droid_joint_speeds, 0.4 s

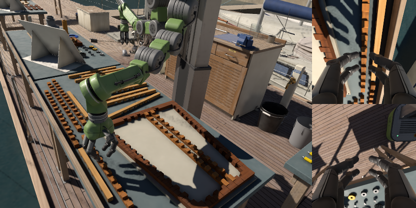R joints 72 -13 80 42 126 140 -36, 214 -606 86, 0 0 -100, 0 100 0, 23, tips 18 -19 146, 18 19 146, -18 19 146, -18 -19 146. L joints 44 44 23 30 139 120 -65, 504 612 64, 0 0 -100, 94 34 0, 22, tips 18 19 147, 18 -19 147, -18 -19 147, -18 19 146. Torso joints 734. Base. Camera 523 1207 633, -28 -80 -52, -96 28 7

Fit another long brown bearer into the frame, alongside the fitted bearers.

[0.00, 0.00, 0.00, 0.00, 0.00, 0.00, 0.00, 0.82, 0.000, 0.000, 0.000, 0.000, 0.000, 0.000, 0.000, 0.000, 0.000, 0.000, 0.000, 0.000, 0.01, 0.09, -0.30, -0.02, 0.20, -0.35, 0.18, 0.82, 0.000, 0.000, 0.000, 0.000, 0.000, 0.000, 0.000, 0.000, 0.000, 0.000, 0.000, 0.000, 0.000, 0.000, 0.000, 0.000]
